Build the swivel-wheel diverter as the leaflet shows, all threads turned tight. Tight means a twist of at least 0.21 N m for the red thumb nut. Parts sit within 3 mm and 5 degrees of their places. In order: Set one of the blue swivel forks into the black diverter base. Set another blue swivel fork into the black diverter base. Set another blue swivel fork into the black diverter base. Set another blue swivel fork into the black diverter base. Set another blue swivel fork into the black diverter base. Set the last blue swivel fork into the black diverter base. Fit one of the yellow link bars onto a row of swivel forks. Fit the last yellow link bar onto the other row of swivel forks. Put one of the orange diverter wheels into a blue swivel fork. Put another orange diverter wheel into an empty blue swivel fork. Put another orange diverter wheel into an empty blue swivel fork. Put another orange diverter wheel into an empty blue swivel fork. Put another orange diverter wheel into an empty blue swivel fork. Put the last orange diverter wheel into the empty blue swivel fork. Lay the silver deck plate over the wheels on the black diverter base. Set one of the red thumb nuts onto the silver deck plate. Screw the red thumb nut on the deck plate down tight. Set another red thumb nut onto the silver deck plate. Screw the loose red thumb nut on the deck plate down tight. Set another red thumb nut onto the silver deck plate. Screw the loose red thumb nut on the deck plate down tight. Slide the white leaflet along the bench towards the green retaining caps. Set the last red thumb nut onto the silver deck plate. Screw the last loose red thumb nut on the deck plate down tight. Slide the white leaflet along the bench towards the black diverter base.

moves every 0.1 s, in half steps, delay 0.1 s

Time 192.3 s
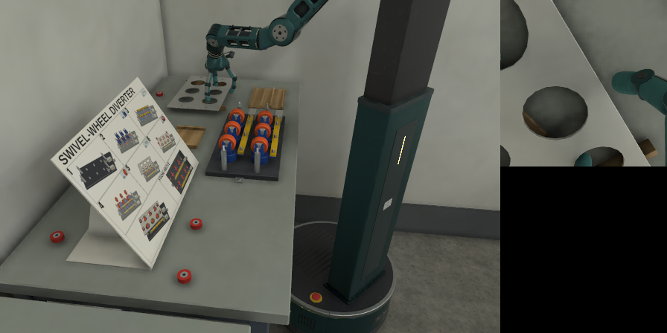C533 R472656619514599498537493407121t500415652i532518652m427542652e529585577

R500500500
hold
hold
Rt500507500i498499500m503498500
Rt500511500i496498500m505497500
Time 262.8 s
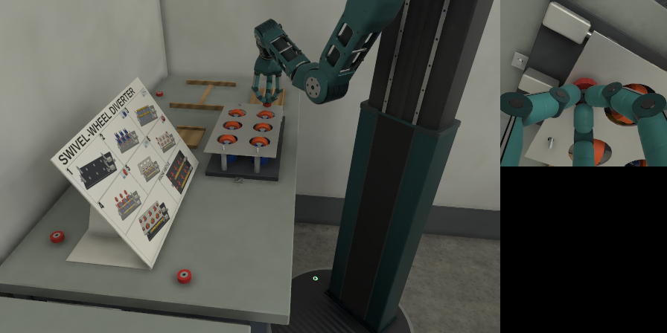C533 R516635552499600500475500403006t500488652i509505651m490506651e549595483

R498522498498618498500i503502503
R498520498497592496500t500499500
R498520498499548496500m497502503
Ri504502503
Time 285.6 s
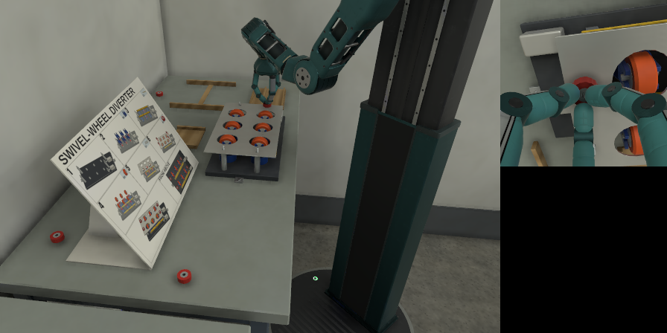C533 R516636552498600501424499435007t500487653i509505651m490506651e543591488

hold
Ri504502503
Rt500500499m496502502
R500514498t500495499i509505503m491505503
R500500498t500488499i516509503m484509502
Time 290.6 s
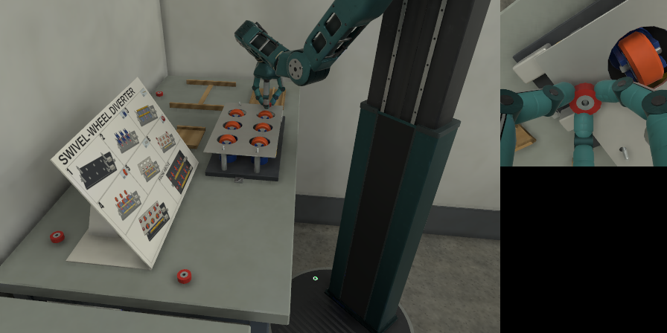C533 R516639552500600500408500462020t500482651i517510652m485509651e539587493

R499496492500492500500t500499500i501500500m499500500
R499498494500484500500t500499500i501501500m499500500
R499500494498454500500t500499499i501501499m500500499
R499500496498424500500t500499499i502501500m499500499
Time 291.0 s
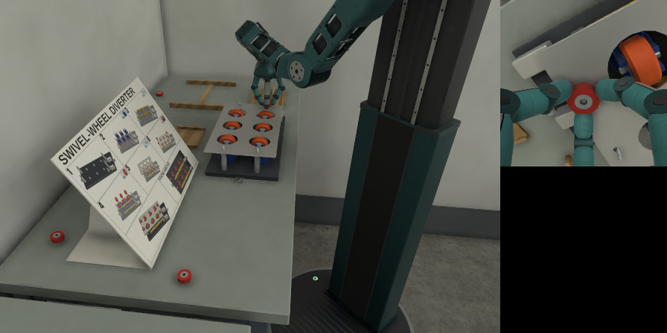C533 R515638552500600500412500453026t500479652i519511652m482511653e540588492

R501500496500408500500t500496499i504502500m496503499
R502500498502404500500t500495500m495503500
R500500500502404500500t500495500
R500500502500406502500t500498501
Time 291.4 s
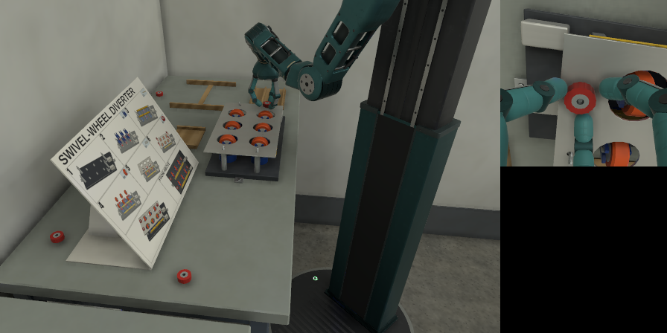C533 R515638551500600500460500408035t500473652i522513652m478513652e546594484

R502500500500406502500t500500501
R502500500500412500500
R502500500502444500500t500501500i501500500
hold
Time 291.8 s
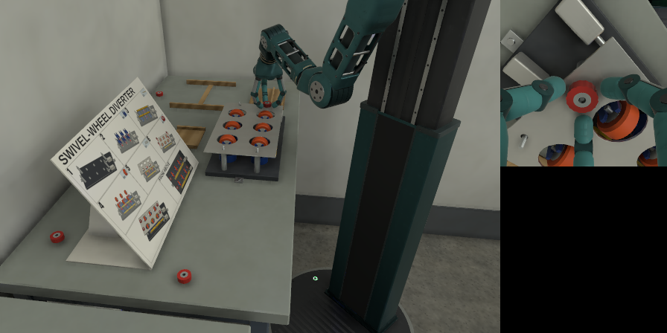C533 R515638551500600500522500403036t500473653i523513652m477513652e552597480

R500500500500496500500
hold
hold
Rt500503500i498499500m501499500
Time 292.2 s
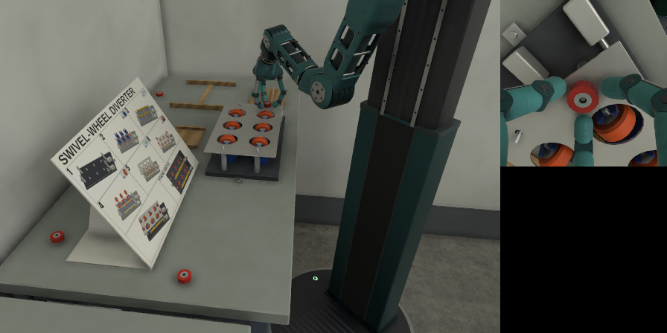C533 R515638551500600500527500404037t500473652i523513652m477513652e553597480

Rt500508500i493496500m506496500
Rt500512500i490494500m509495500
R500500500t500503500i496498500m504497500
Rt500508495i491495494m508495495
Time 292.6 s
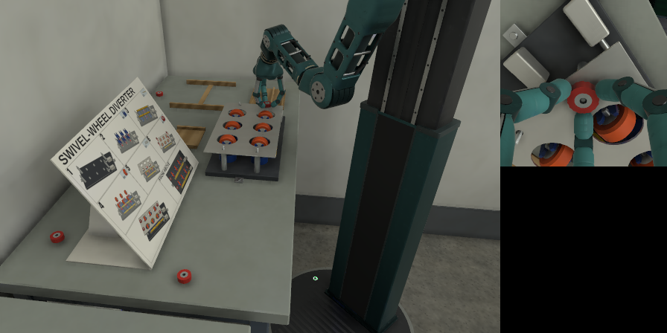C533 R515638552500600500526500404025t500479654i518510653m483510652e553597480

Rt500520487i476486482m522487484
Rt500531480i465480470m533481473
hold
R502498498500508500500t500529482i466480472m531482475
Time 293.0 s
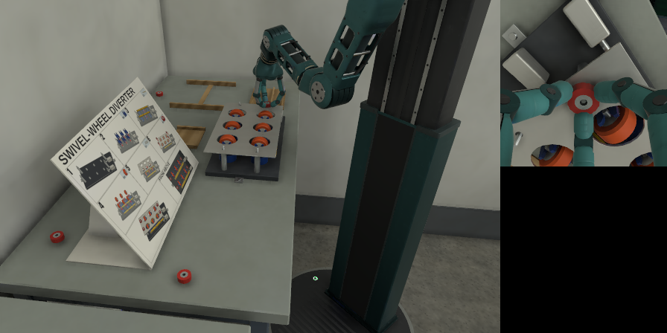C533 R515639552500600500526500404021t500480651i517510651m485509650e553597480

R502498498500540500500
R502498498500576500500
R500498498500596500500
R500498500500602500500
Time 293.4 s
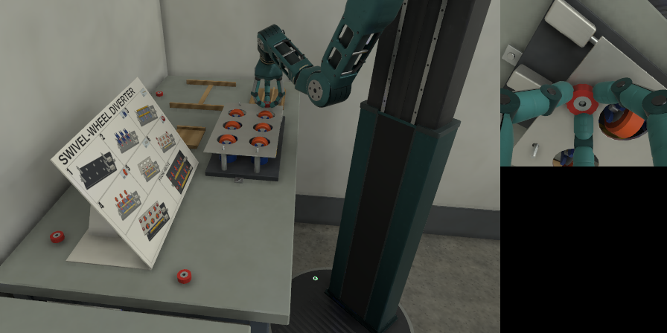C533 R516639552500600500492500400020t500481651i516509650m484509650e551597480

R498498502500604500500i468481474m532481474
R500496502500600498500
R503496504500580498500
R504498501500556498500i469482475m530482475
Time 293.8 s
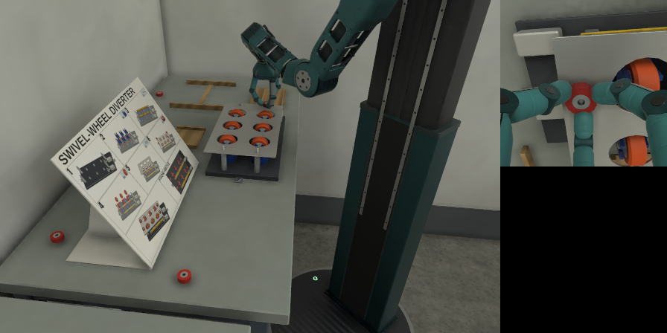C533 R515639552500600500430499429020t500479651i515509650m485509650e544592486

R504496501500532500500
hold
R506498501500506500500
hold
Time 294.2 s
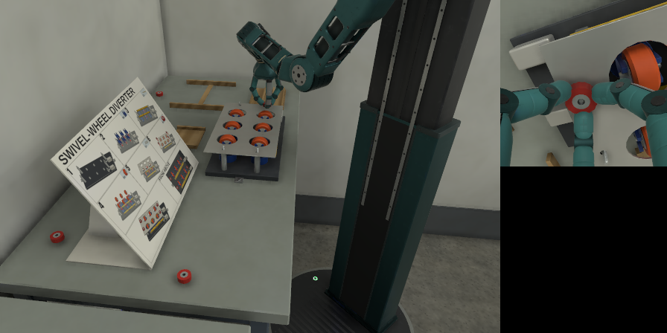C533 R515639552500600500419500442020t500479651i515509650m485509650e541590489

Rt500523487i476485482m523485483
R506496501t500508497i491494496m509495496
Rt500499500i500500501m500500501
Rt500499500i501501500m499500500
R505498503500504500500t500499499i502501499m499500499
Rt500498499i502501499m500500498
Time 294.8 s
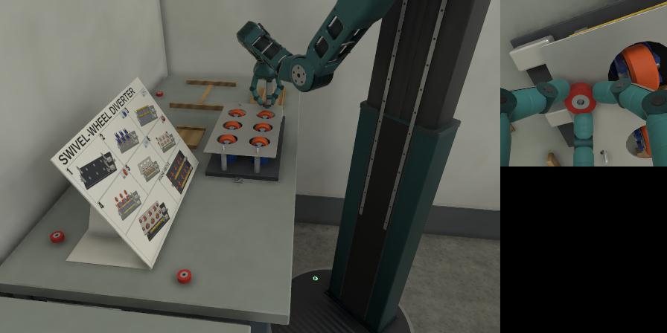C533 R515638551500600500418500443025t500477652i516509651m482510651e541590490

Rt500498500
Rt500500501
Rt500501500
Rt500501500
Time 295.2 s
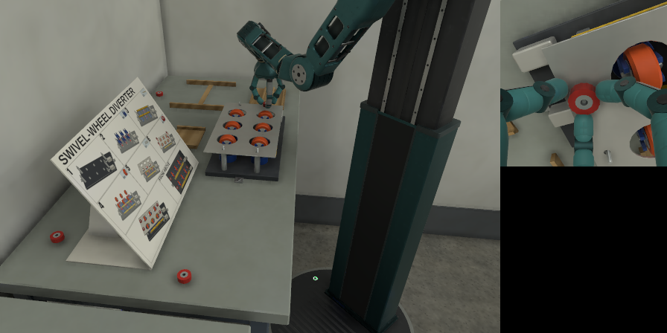C533 R516638552500600500417500444028t500476652i519511650m481511650e541590490

R502496498
R502478498m502499499
R499462492500496500500
R490462465500490500500i501501500m501500500
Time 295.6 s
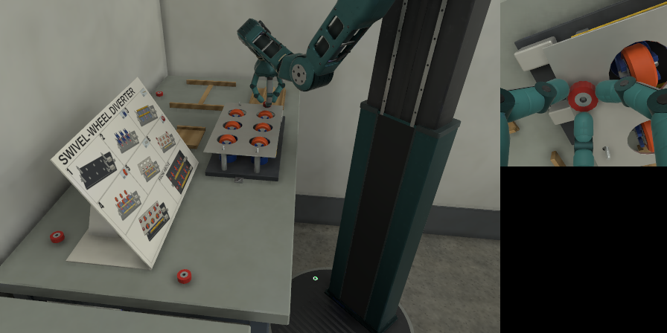C533 R516635552500600500417500444027t500476651i518511650m482511650e541590490

R480474430500482500500t500498501i503502502m497502502
R474488405502478502500i504502502m495503503
R472500395507474503500t500497501i504502502
R471506391509472503500m497502501
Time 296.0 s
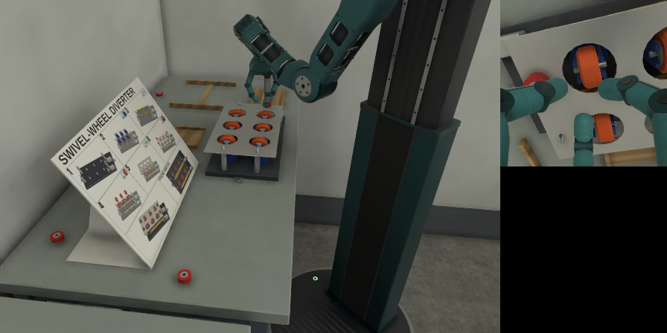C533 R511631537499600502426500433033t500474652i521512652m479512652e542594482

R473506391507470503500
R471508391505468503500
R471508391505466503500
R469508392505464505500
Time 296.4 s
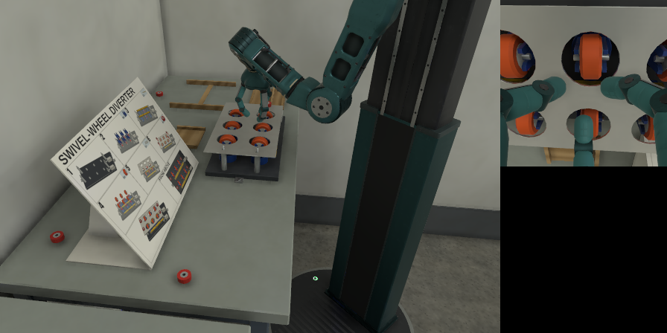C533 R505632514496600507443504418037t500473652i523513653m477513652e549600466

R470506394503464506500
R472506393501464504500
R471508391500462502500
R470508394498460502500
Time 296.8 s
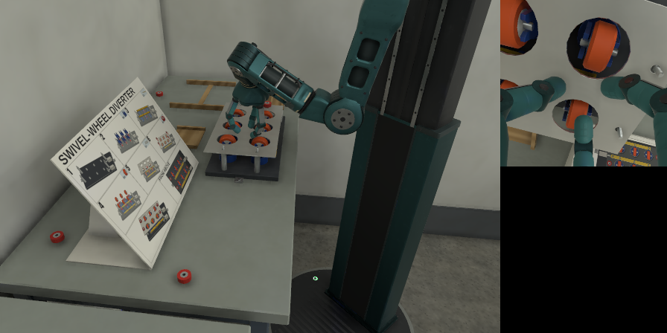C533 R499633491491599509466505406037t500473652i523513653m477514652e557602457

R470508394498460500500
R468506394498460498500
R470506394495462497500
R468506396495462495500
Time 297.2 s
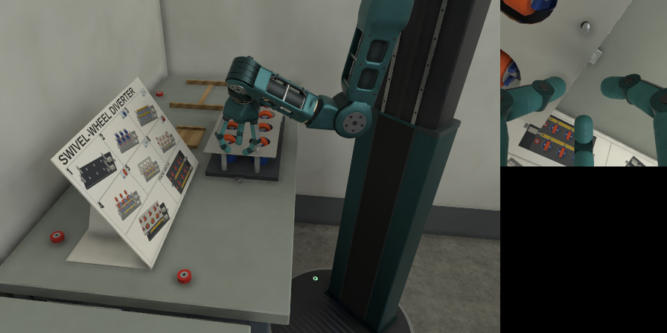C533 R493635468490599506494505400037t500473652i523513653m477514652e559602453

R468506396495460493500
R468506396496460490500
R468506396496462490500
R470506396498464490500
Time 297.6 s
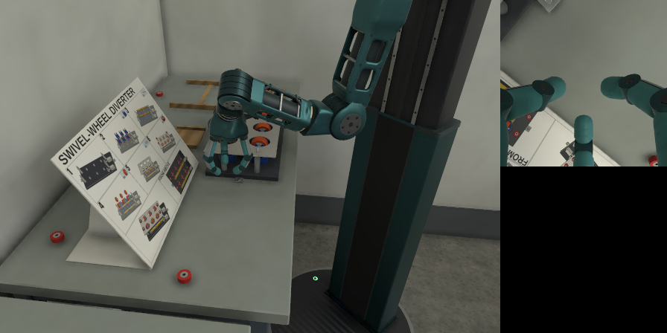C533 R486636446495600502523503403037t500473652i523513653m477514652e554601449

R470506396498464490500
R470506396499464494500
R470506394498464498500
R471506391498466500500
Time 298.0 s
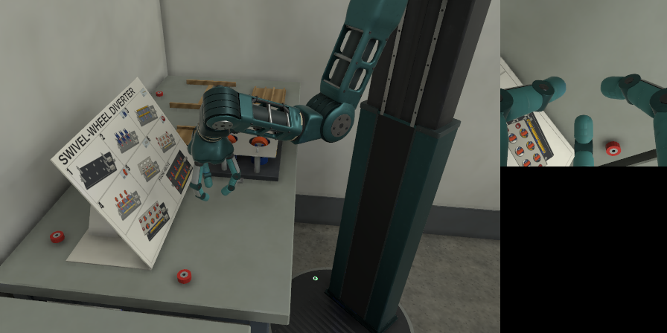C533 R480638424500600501548501412037t500473652i523513653m477514652e545598440

R469506392498468500500
R469506392498468500500
R469508392498470500500
R470514394498472502500
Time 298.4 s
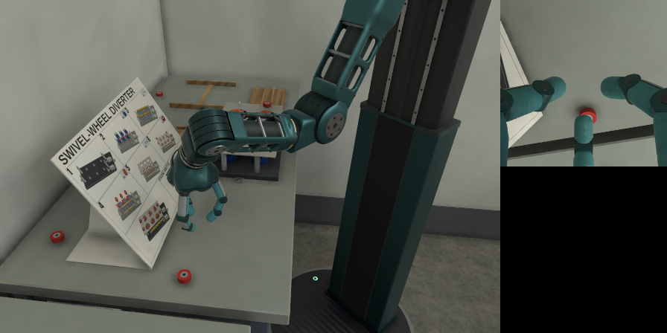C533 R474639401501600500567500426037t500473652i523513653m477514652e537593429

R473524403498474502500
R482540432498480500500
R490552465498486500500
R496538490498492500500
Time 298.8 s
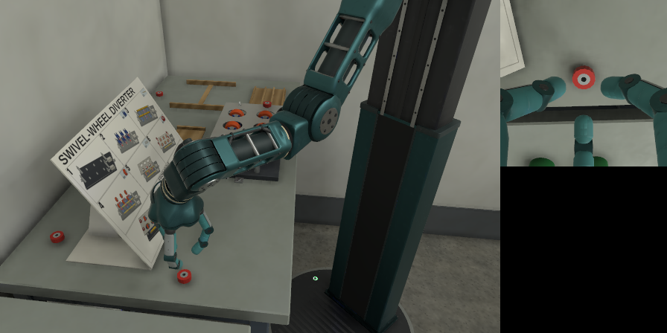C533 R469646383501600500579500438037t500473652i523513653m477514652e531585418

hold
R500500502
hold
R500506500
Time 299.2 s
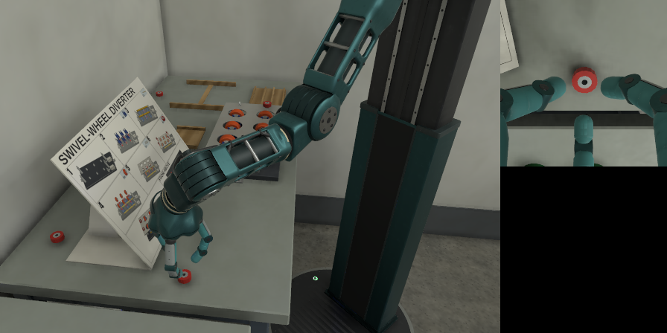C533 R469649383500600500580500440037t500473652i523513653m477514652e530585417

R500526500
R500546502500500502500
R500548502
R502538502
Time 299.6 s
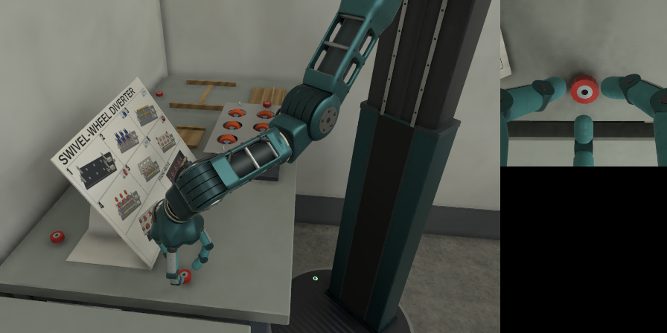C533 R469655383500600500580500440037t500473652i523513653m477514652e530584417

R500520500
R500506500
hold
hold
Rt500503500i497498500m502499500
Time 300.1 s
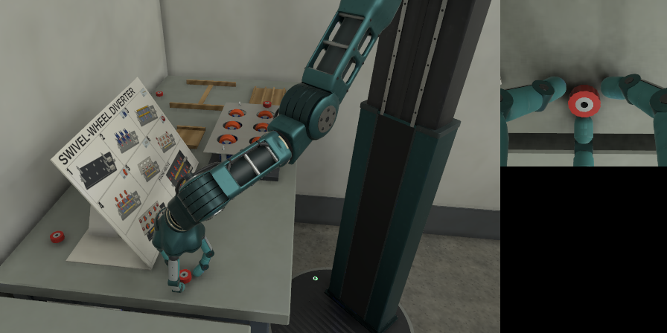C533 R469659383499600500580500440037t500473652i523513653m477514652e529584416

Rt500505500i495497500m504498500
Rt500505500
Rt500505500i495497500m504498500
Rt500504500m504498500
Rt500501499i498499499m502499499
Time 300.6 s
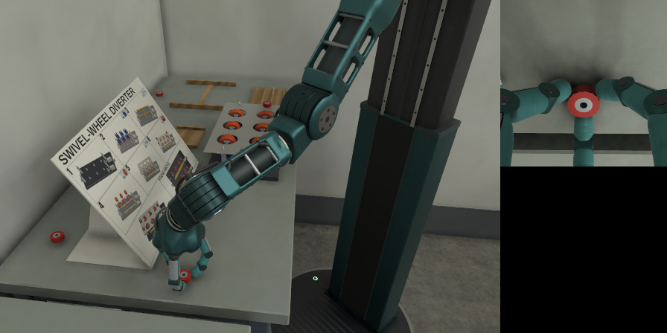C533 R469659383499600500580500440026t500479653i518510653m480511652e529584416

Rt500506497i491495495m509495496
Rt500512494i484491490m516491491
Rt500515493i481489489m519489489
Rm519489489
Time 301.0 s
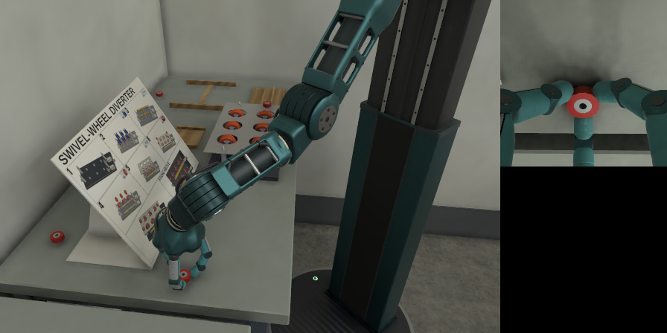C533 R469659383499600500580500440022t500481652i516509651m482510652e529584416

hold
R500498500
R500492500
R500478500
R501458504500502500500
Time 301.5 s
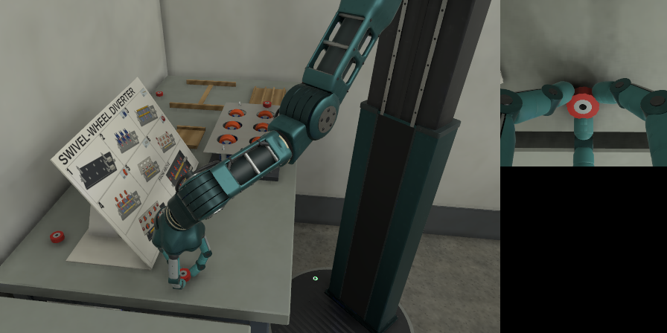C533 R469658383499600500580500440021t500481651i515509651m482510652e530584416

R504436522502504500500
R507424541502506500500
R509436567500506498500
R514458591500506498500
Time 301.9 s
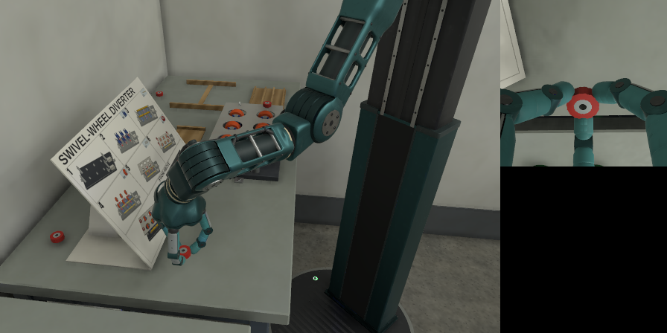C533 R470644388499600500578501438021t500481651i515509651m482510652e533588420

R514476605500508500500
R514484607500508500500
R514488607502508500500
R514490605502510500500
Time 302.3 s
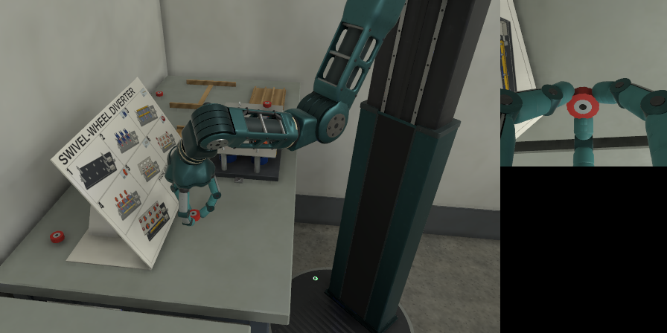C533 R473639410499600499575500434021t500481651i515509651m482510652e539595433

R514490605502510500500
R514488607502510498500
R514488607500510500500
R514488605500510500500
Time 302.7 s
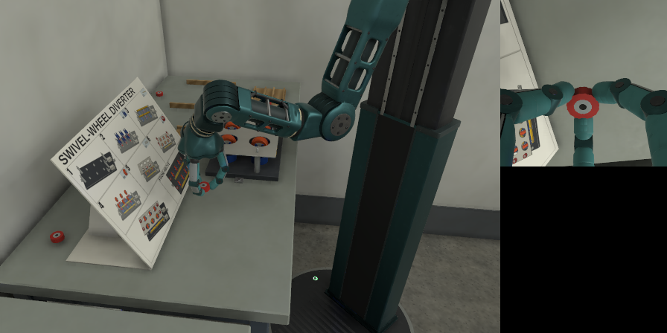C533 R476637433500600500570500428021t500481651i515509651m482510652e546599443

R514488605502510500500
R514488605502510500500
R514488605502510500500
R514488605502510500500
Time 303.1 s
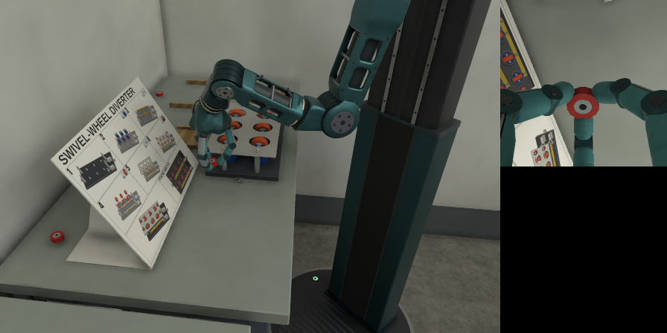C533 R479634455500600499564500424021t500481651i515509651m482510652e551601450

R514488607502510500500i483491491m519488489
R514488607500510500500
R514488605500512500500
R514488605502512500500
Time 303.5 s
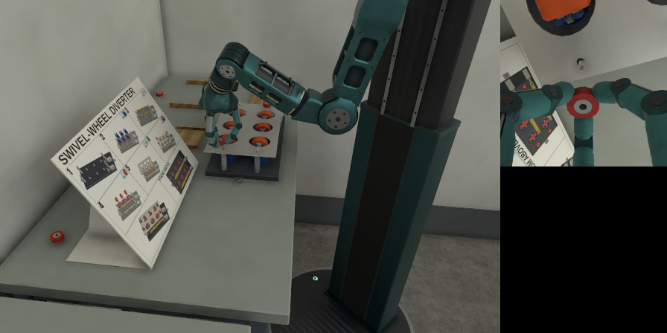C533 R482632478500600499559499419021t500481651i516509651m482510652e552601455

R514488605502510500500
R514488605502510500500
R514488605502510502500
R514486605502510502500
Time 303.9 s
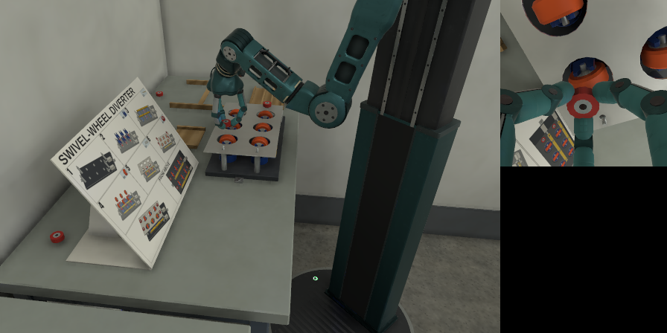C533 R485629500500600500552500415021t500482651i516509651m482510652e549600461

R514486605502508500500
R514486605500508500500
R514488607500510500500
R514488607502510500500
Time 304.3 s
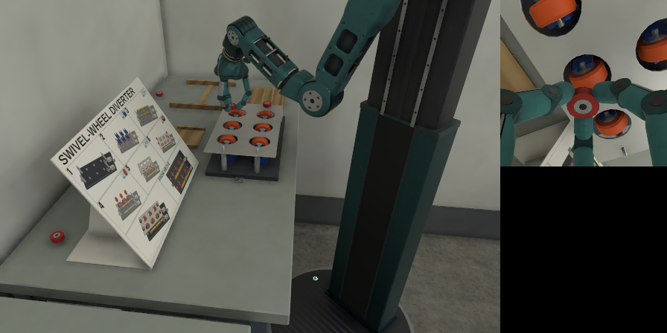C533 R488627523500600499546500411021t500482651i516509651m482510652e545598470

R514488605502508500500
R514488603502506500500
R515492597502506500500
R513498585502506502500
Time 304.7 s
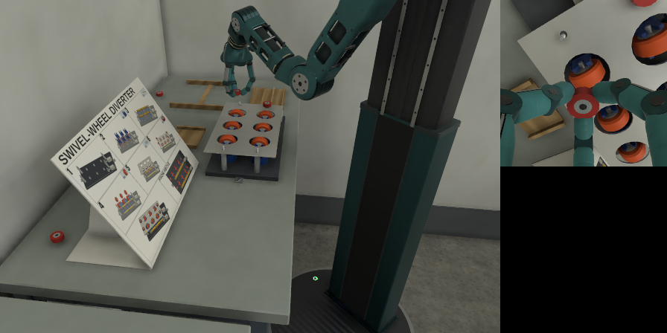C533 R491624545500600500541500409021t500482651i516509651m482510652e540592483

R507510556
R502520524500502500500
R501522504
R500514500
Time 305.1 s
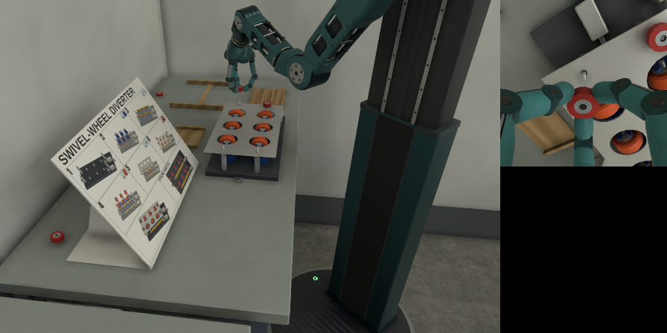C533 R492627555500600499539499408021t500482651i516509651m482510652e539589490

hold
hold
hold
R500520500
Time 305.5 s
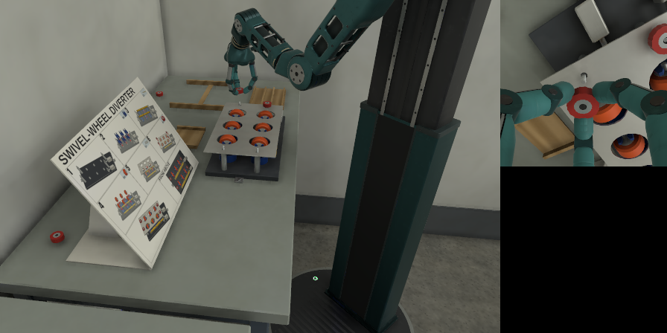C533 R492628555500600500539500408021t500482651i516509651m482510652e539589490

R502536500i483492491m520488488
R502538498i483492491
R502530500i483492491m519488488
R500526500i483492491m519488488
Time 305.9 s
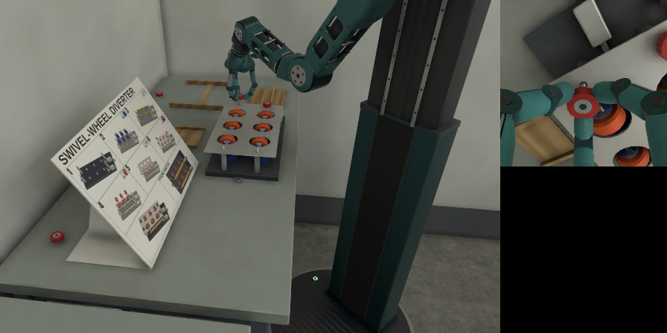C533 R493635555500600500539500408021t500481651i516509651m482510651e540590489

R500522500i483492491m519488488
R500514500502500500500i483492491m519488489
Ri483492491m519488488
Ri483492491m519488489
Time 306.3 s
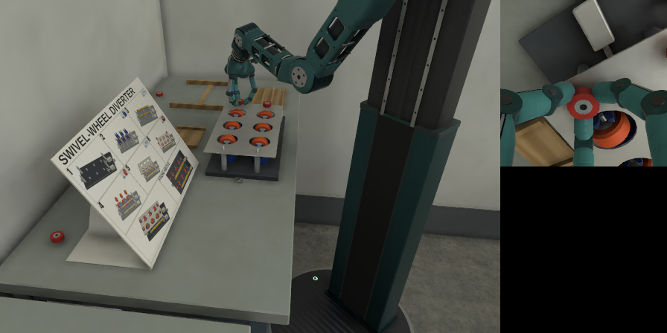C533 R492638555500600500539500408021t500482651i516509651m482510651e541590488

Ri483492491m519488489
Ri483492491m519488489
Ri483492491m519488489
R502502500500506500500t500512494i484492492m518488489
R502502500500518500500i484493493m518489490
R500502500500542500500t500511495i485493493m517489490
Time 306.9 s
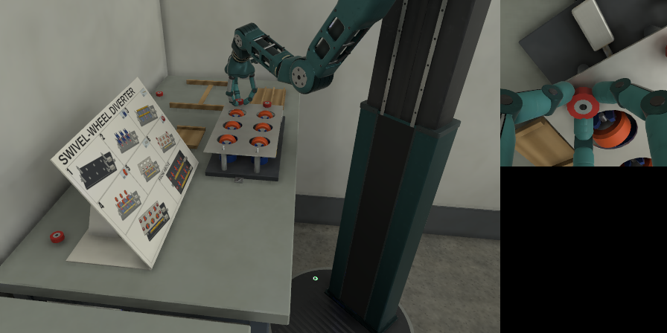C533 R492638555500600501536501407021t500482651i515509651m482510651e541590488

R500502500498574500500i485493493
R500502500498598500500i486494493m516489491
R500502500500606500500t500510495i486494493m516490491
R500502500500608500500i486494494
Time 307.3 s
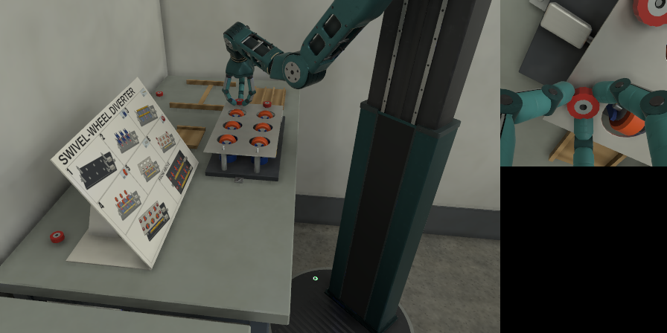C533 R493638555499600500481499402021t500482651i516509652m482510651e536588489

R498502502500608500500i486494494m515490492
R498502502500608498500i486494493m516490491
R498502502500606498500i485494493m517489491
R501500504500584498500i485494492
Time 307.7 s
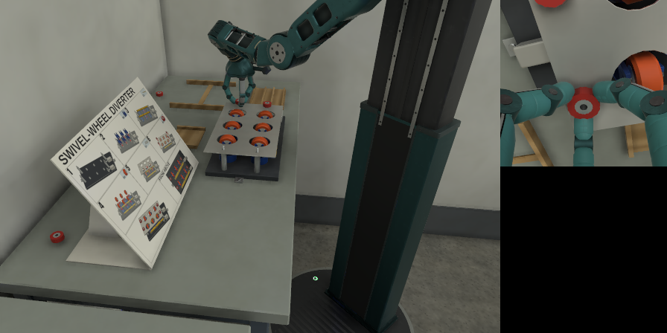C533 R492638555499600500418500443021t500482651i516509652m482510651e526578497

R501500504500544500500t500511495i484493492m517489490
Ri484493492m517489490
Ri483493492m518489490
Rt500512495i483493492m518489490
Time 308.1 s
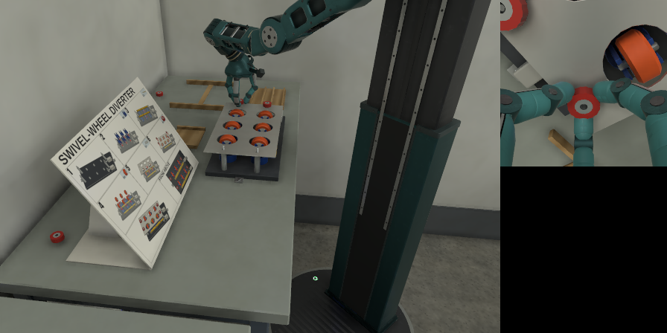C533 R492638555500600501405500469021t500482651i516509652m482510651e521569502

Rt500506497i491496496m509494495
Rt500499500i499500500m501500500
Ri501500500m499500500
Rt500499500i501501500m499501500
R501500504500498500500t500499500
R500494502498494500500
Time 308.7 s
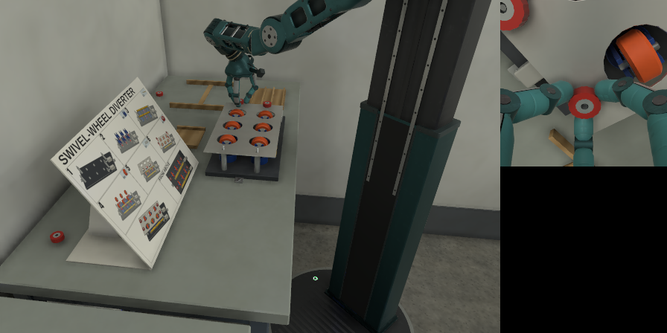C533 R493638555500600501405500469025t500480651i518511652m481511652e521569502

R498484500498484500500
R498472500500472500500i498499499m501500500
R500470500502472500500m501499500
Ri499500499
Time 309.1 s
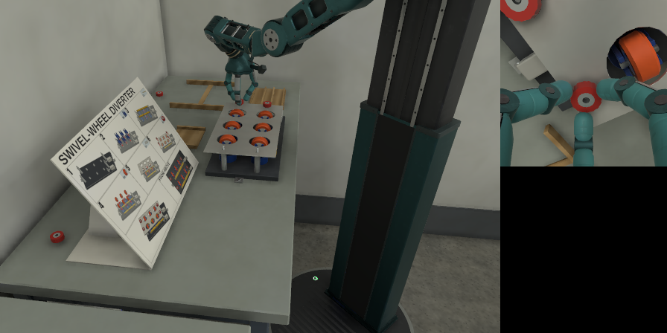C533 R492635555500600500409500458026t500479651i519511652m481511651e522572501

Rt500498500i502501500m499500500
Rt500498501m499501501
Rt500498501i502501501
Rm499501501
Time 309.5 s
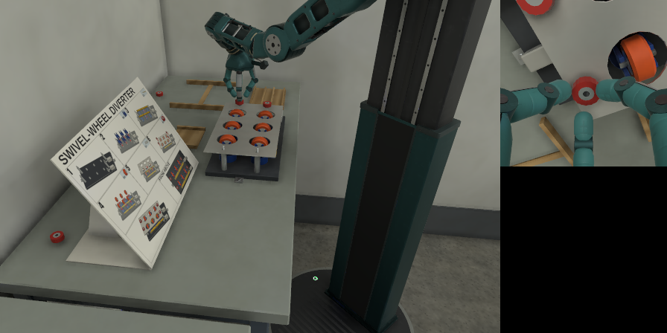C533 R493633555500600501412500453028t500478652i519511652m481511652e523574499

R500498498500492500500t500502500i499499500m502499500
R500500498500458500500t500508500i493496500m507496500
R500500500500422500500t500503499i496498498m504498498
R502500500500402500500t500512494i483490491m517490491
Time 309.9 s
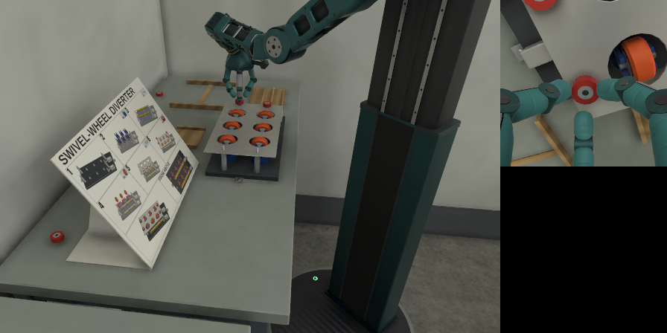C533 R492633555500600500418500442024t500480652i518511652m482510653e525576498

R502500500500398500500t500503500i497498500m503498500
R502500500500398500500t500500502
R502500500500398500500t500498503i503502504m497502504
R502500500500398500500t500504499i495497498m505497498
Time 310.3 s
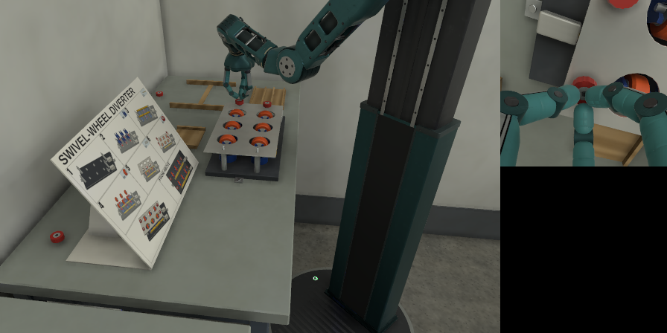C533 R492633555500600500477500403009t500486651i511506651m489506651e533586491

R500500500502404500500t500517491i479488486m521488486
R500500502502438502500t500502499i497498499m503498499
Rt500508496i489493493m512493493
R502500500500496500500t500496503i505503503m495503503
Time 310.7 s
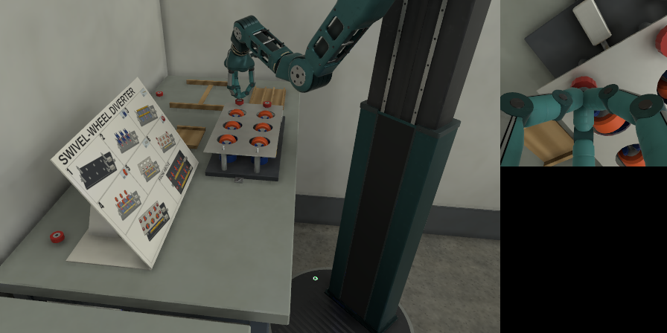C533 R492633555500600501539501408000t500491649i506504649m494504649e540590489

Rt500497501i502501501m498501501
Rt500496503i505503503m495503503
R500502500t500498501
R500516500i502501501m498501501
